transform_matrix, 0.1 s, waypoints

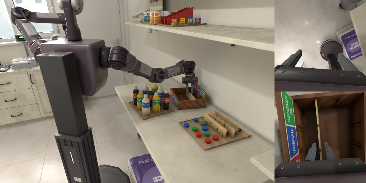R 517 -617 64, -23 -8 -97, -35 94 0, 24. L 433 298 354, 0 0 -100, 0 -100 0, 110. Base. Camera -745 -555 647, 87 25 -42, 26 -97 -4
right matrix: -0.910 -0.345 -0.231 0.517 -0.335 0.939 -0.084 -0.617 0.246 0.001 -0.969 0.064; gripper: 0.024
left matrix: 1.000 -0.001 -0.002 0.433 -0.001 -1.000 0.000 0.298 -0.002 0.000 -1.000 0.354; gripper: 0.110
base: 0.000 0.000 0.000

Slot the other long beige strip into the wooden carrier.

right matrix: -0.906 -0.347 -0.243 0.517 -0.335 0.938 -0.091 -0.617 0.259 -0.001 -0.966 0.088
left matrix: 1.000 -0.001 0.000 0.434 -0.001 -1.000 -0.001 0.298 0.000 0.001 -1.000 0.377
base: 0.000 0.000 -0.001
